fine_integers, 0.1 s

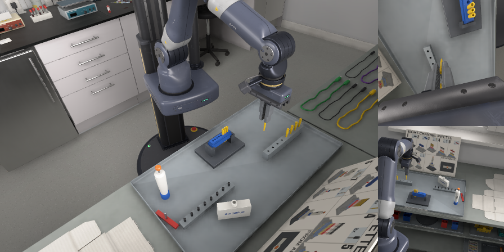R 532 123 148, 0 0 -100, -97 -26 0, 7. Base. Camera 990 -292 669, -69 25 -68, 41 91 -8
53192,12286,14788,-24924,19102,-32,743,0,0,0

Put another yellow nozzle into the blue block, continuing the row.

51294,7761,15928,-24946,19118,-32,705,0,3,1
